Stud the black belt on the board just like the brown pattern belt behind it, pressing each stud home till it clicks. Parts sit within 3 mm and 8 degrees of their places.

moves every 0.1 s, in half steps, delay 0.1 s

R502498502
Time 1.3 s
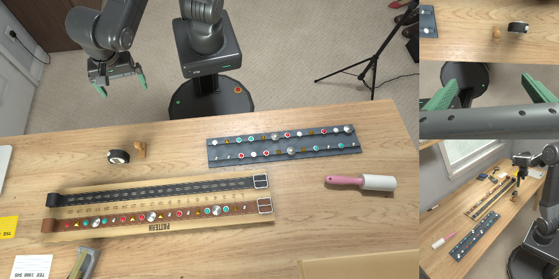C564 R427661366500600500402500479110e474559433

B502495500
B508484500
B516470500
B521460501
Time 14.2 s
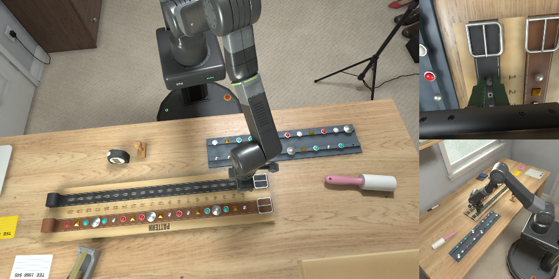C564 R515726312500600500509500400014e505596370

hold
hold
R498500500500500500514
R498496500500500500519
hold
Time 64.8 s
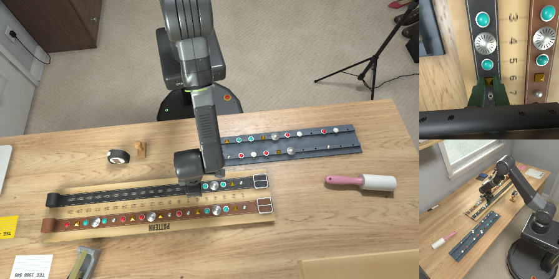C564 R476726308500600500509500400014e483594365

hold
R500496502
R500482502
R503466504
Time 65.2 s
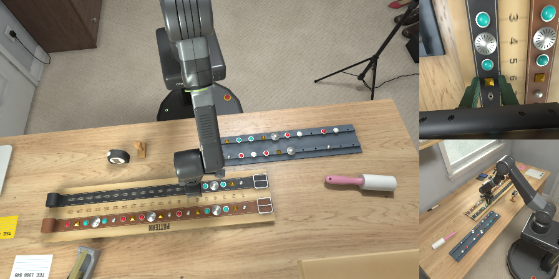C564 R476726308500600500509500400032e482594365

R520452509
R543446514
R571454524
R593472530
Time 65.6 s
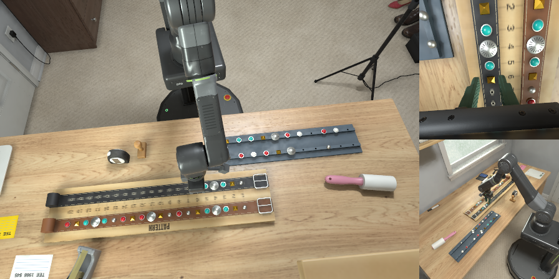C564 R482716310500600500509500400032e487587372

R603486532
R605494532
R603498532
R604498534
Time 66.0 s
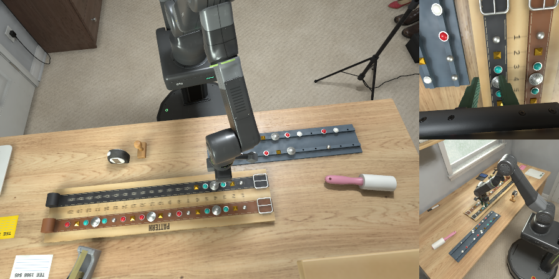C564 R504714317500600500509500400032e498585378

R606498534
R606498534
R604500534
R603500532
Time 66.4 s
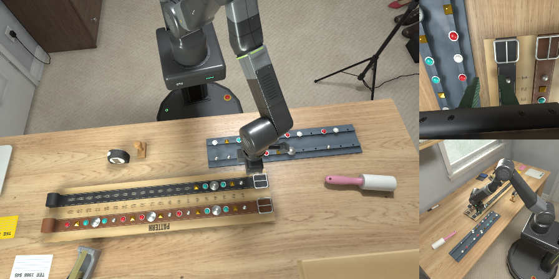C564 R527714324500600500509500400032e510586384

R603500532
R603498532
R603498532
R605498532
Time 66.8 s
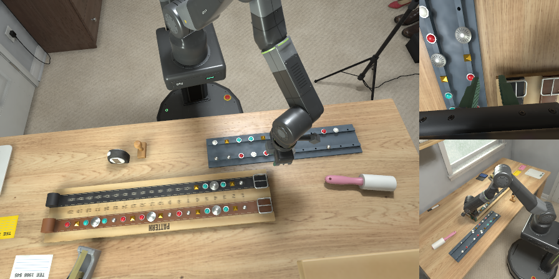C564 R550714331500600500509500400032e522589389

R604498534
R604498534
R603500532
R603502532
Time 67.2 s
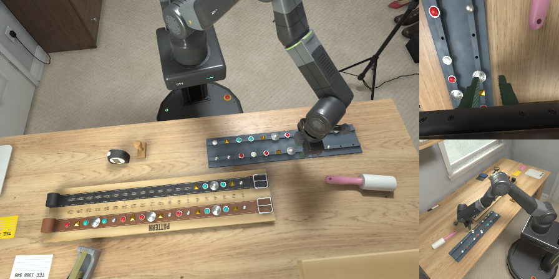C564 R573714338500600500509500400032e533594394

R601514532
R593524530
R567538520
R539542513
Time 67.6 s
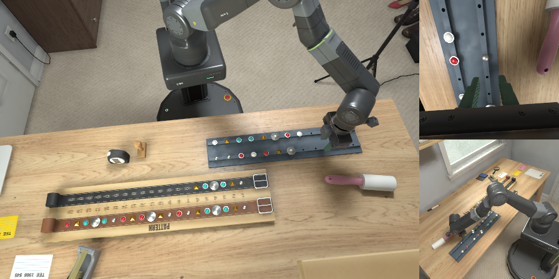C564 R594718344500600500509500400032e544604397

R515528505
R503508504
hold
hold
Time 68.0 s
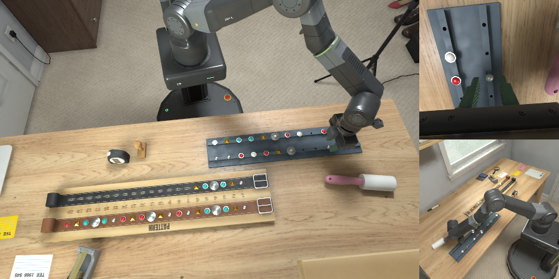C564 R597723345500600500509500400032e546607397

hold
hold
R496496501
R496496499
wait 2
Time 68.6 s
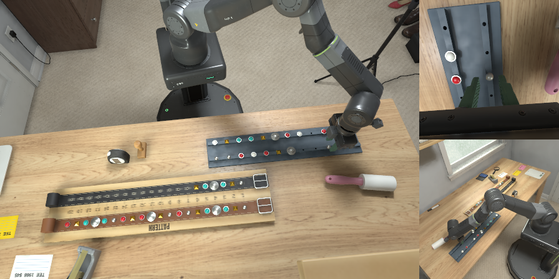C564 R597723345500600500509500400032e546606397

hold
R496512503
R496524503
R498524502
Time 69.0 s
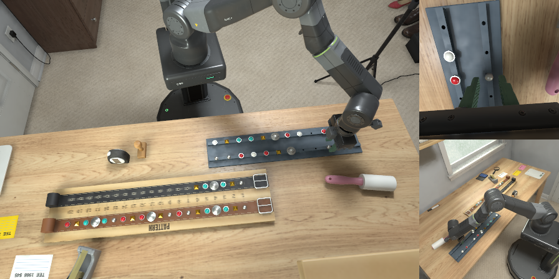C564 R597726345500600500509500400032e546608397

R498514500
hold
R498500500
R498498502500498500468
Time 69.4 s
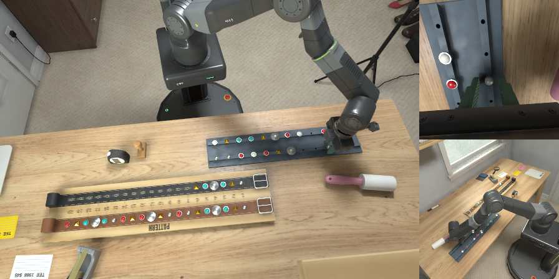C564 R597728345500600500509500400032e547609396

hold
hold
hold
hold
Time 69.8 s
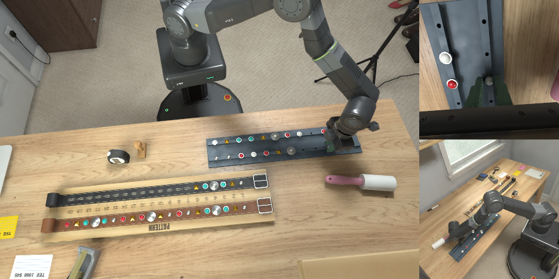C564 R597728345500600500510500400014e547609396

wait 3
R498482500
R496466501
R481448497
R462442491
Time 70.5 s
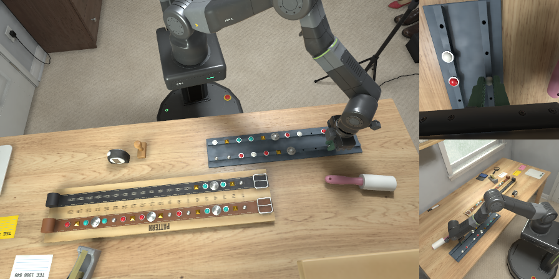C564 R596723345500600500510500400014e545605397

R434448482
R410464476
R399480472500502500500
R397492472
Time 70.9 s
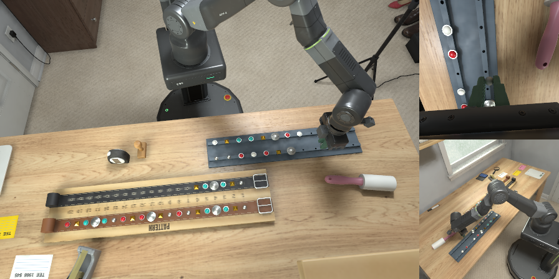C564 R581714340500600500509500400014e534595395

R395498472
R395498472
R395496472
R395498472
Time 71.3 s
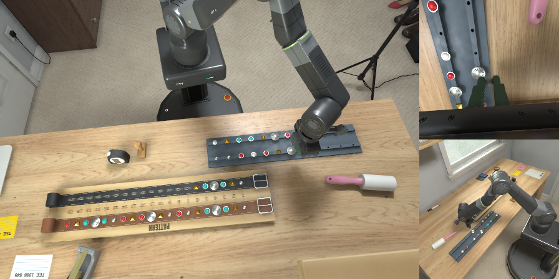C564 R559714334500600500509500400014e523589390

R395498472
R395498472
R395498472
R395498472
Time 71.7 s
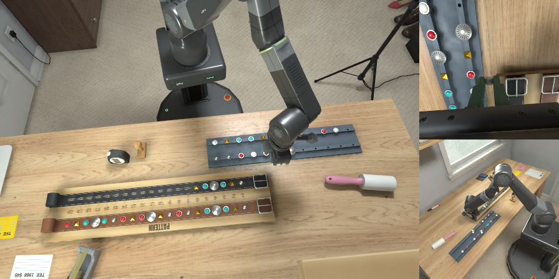C564 R537713328501600500509500400014e512586385

R395498472
R397498472
R397498472
R397498472
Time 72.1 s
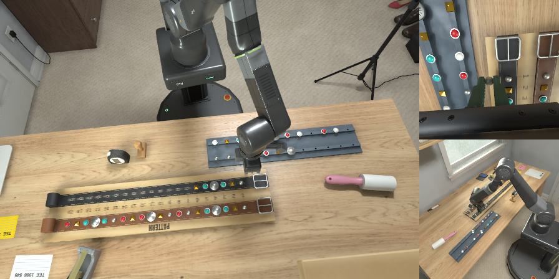C564 R515714321501600500509500400014e501585380

R395498472
R395500472
R397500472
R397502472
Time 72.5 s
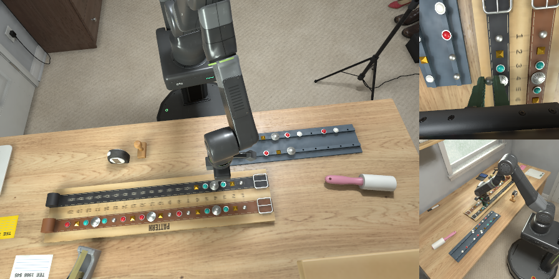C564 R493714315501600500509500400014e489585375

R397508472
R404516475
R427528481
R455534490
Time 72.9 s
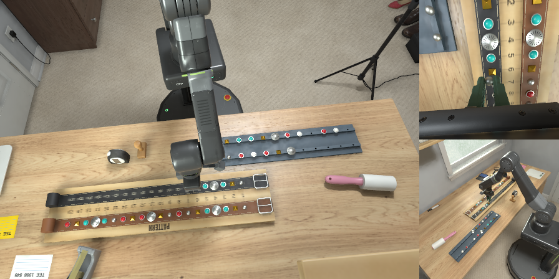C564 R472716309501600500509500400014e478589369

R479524496
hold
hold
hold
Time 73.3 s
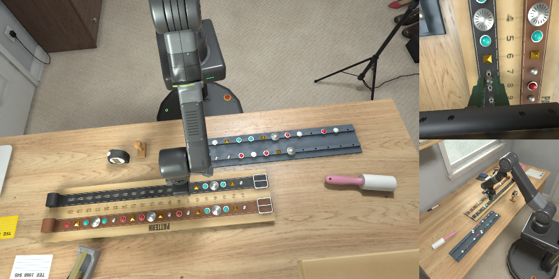C564 R467721308500600500509500400014e477591367

hold
R502500502
R504500501
hold
hold
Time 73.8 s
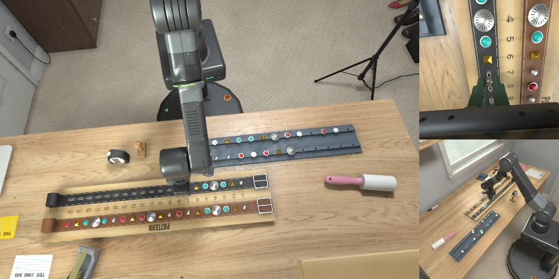C564 R468721307500600500509500400014e478591367

hold
R500510502
R500522502
R500522502
R498512502
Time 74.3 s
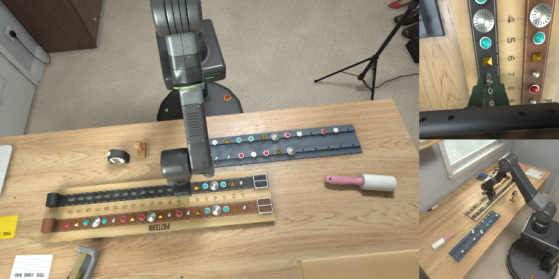C564 R468724308500600500509500400014e478593365

R498508502
R500508502
R500508502
R500506502
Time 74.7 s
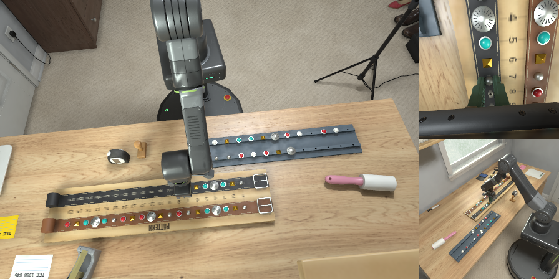C564 R468726308500600500509500400014e478594364

R500504502
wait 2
R500500502500500500514
R500498502500500500520
hold
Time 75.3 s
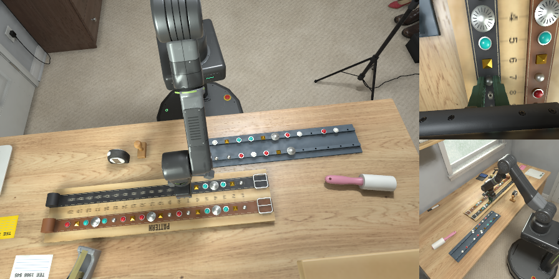C564 R468726308500600500509500400013e478595364

hold
hold
R500496502
R500482502
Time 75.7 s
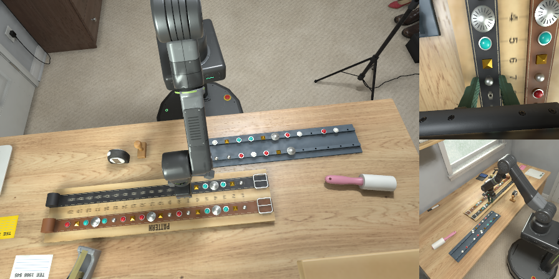C564 R468726308500600500509500400033e478594364

R505468503
R520452511
R540446519
R569454530
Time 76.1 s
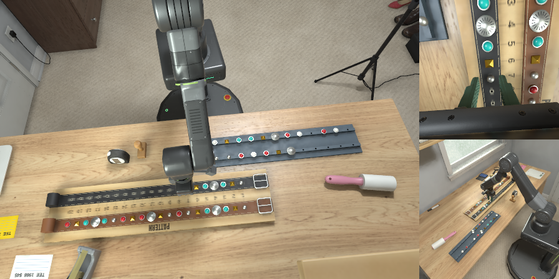C564 R472717309500600500509500400033e480588370

R590472538
R601486541
R601494543
R602498545
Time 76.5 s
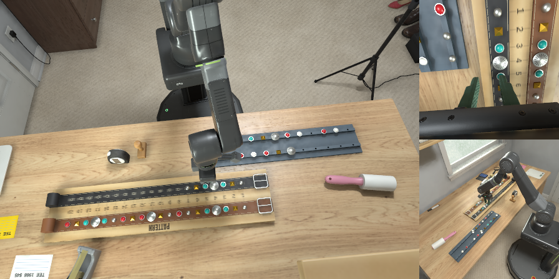C564 R493713318500600500509500400033e491584377

R602500545
R601500543
R601498543
R599498543
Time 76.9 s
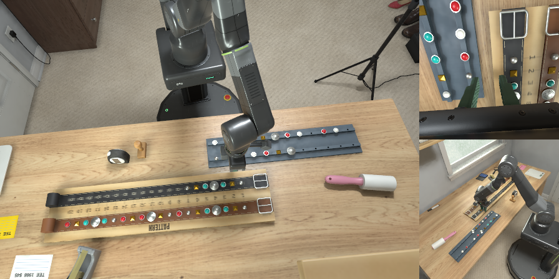C564 R515714327500600500509500400033e503582384

R600498545
R599498543
R601498543
R601498543
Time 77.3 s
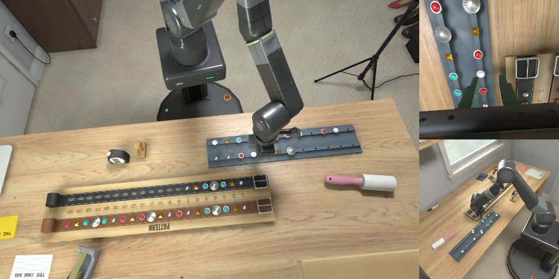C564 R536713336500600500509500400033e514583390

R599500543
R599500543
R599498543
R599498543
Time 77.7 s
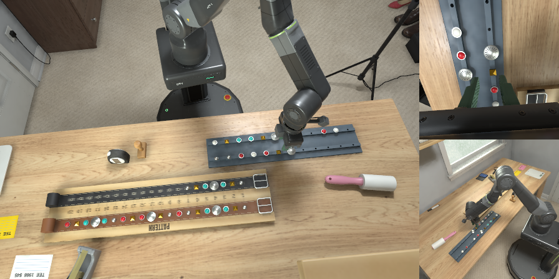C564 R558714345500600500509500400033e525586397

R600498545
R599500543
R599502543
R597514543
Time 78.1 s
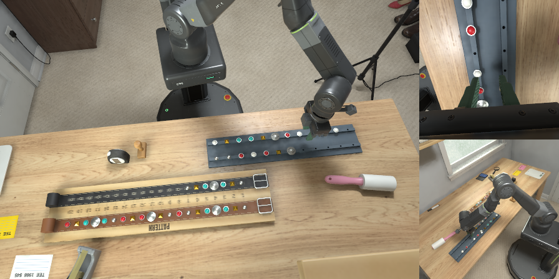C564 R580714355499600500509500400033e535590403

R591524540
R566536529
R538540518
R514528508
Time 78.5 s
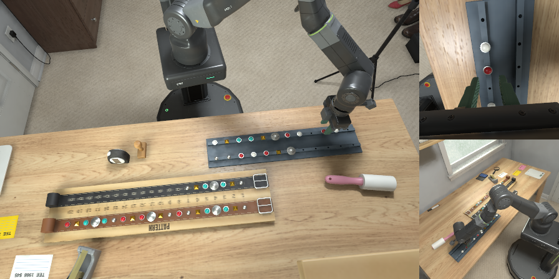C564 R595721361499600500509500400033e545599406

hold
hold
hold
hold
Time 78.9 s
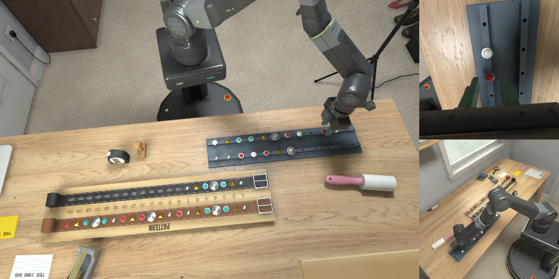C564 R596723361500600500509500400033e546600406

hold
hold
R496498501
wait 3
R498510500
R498522500
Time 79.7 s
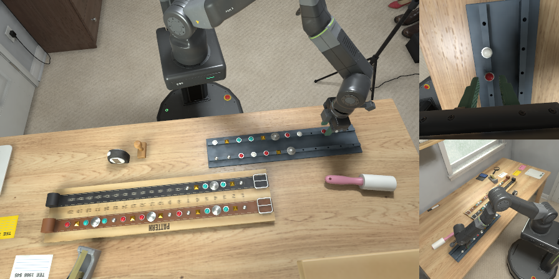C564 R595723361500600500509500400033e546600406

R498524500
R498514500
R496506503
hold
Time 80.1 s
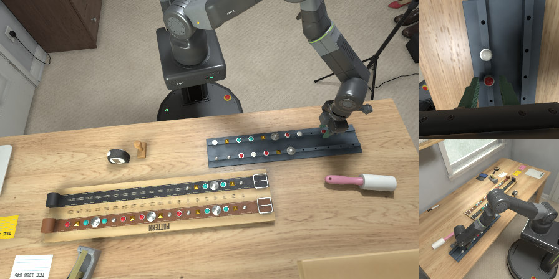C564 R595727361500600500509500400033e547602405

hold
R498498500500500500467
hold
hold
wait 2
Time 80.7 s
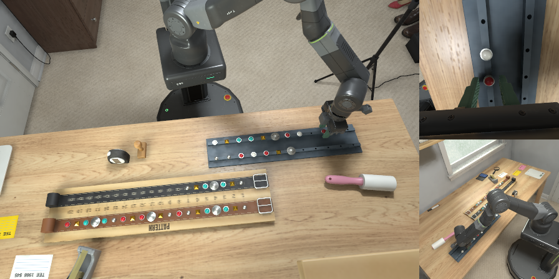C564 R595728361500600500509500400025e547602405

hold
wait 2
R498482502
R496464501
R479446494
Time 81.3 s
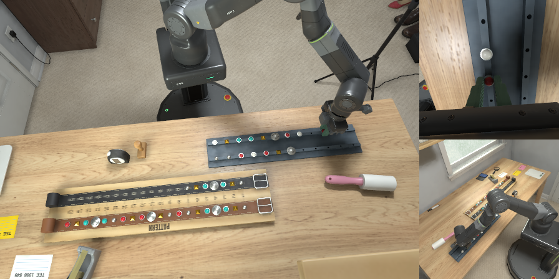C564 R595725361500600500509500400018e546600406

R459440485
R428450472
R404468465
R393484460
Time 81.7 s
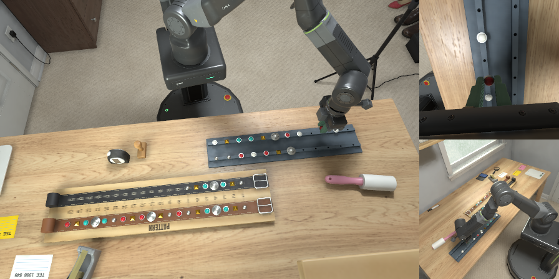C564 R584715357500600500509500400018e536591404

R391492459
R391496459
R391498459
R391498459
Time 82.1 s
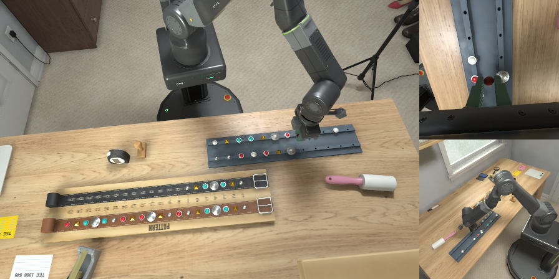C564 R561713347500600500509500400018e524585397

R391498459
R393498458
R391500459
R391498459
